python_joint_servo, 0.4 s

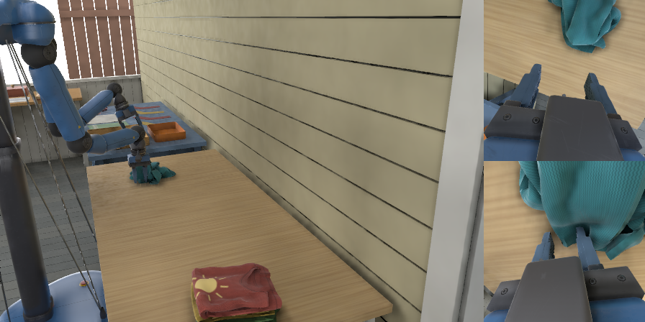R joints -38 11 77 1 -90 -54, 406 43 21, -3 0 -100, 100 2 -3, 37. L joints 19 -5 125 21 -107 -99, 432 255 202, 31 -26 -92, -95 -6 -30, 70. Torso joints 777. Base. Camera 158 -1894 753, 35 88 -33, 93 -38 -3
right.servo_j([-0.658, 0.193, 1.346, 0.023, -1.564, -0.934])
right.gripper.move(0.037)
left.servo_j([0.329, -0.080, 2.186, 0.370, -1.865, -1.729])
left.gripper.move(0.070)
torso.move(0.777)
base.move(0.000, 0.000, 0.000)

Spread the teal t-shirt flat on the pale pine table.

right.servo_j([-0.657, 0.194, 1.336, 0.023, -1.555, -0.935])
right.gripper.move(0.000)
left.servo_j([0.329, -0.079, 2.185, 0.370, -1.866, -1.728])
